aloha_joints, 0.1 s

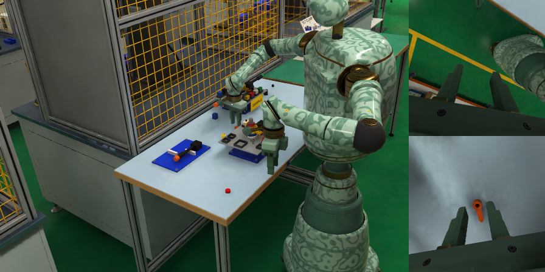R joints 58 67 -80 110 94 -87 31, 383 -347 35, 0 0 -100, 63 -78 0, 30. L joints 89 74 -84 125 125 -112 58, 368 330 211, 0 0 -100, -48 -88 0, 43. Torso joints 390. Base. Camera 661 1474 990, -6 -87 -49, -99 10 -7
[1.553, 1.293, -1.462, 2.177, 2.187, -1.946, 1.020, 0.39, 1.017, 1.178, -1.391, 1.924, 1.636, -1.514, 0.542, 0.27, 0.390, 0.000, 0.000, 0.000]

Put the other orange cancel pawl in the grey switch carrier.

[1.553, 1.294, -1.462, 2.179, 2.187, -1.946, 1.020, 0.39, 0.987, 1.161, -1.395, 1.893, 1.603, -1.469, 0.510, 0.27, 0.390, 0.000, 0.000, 0.000]
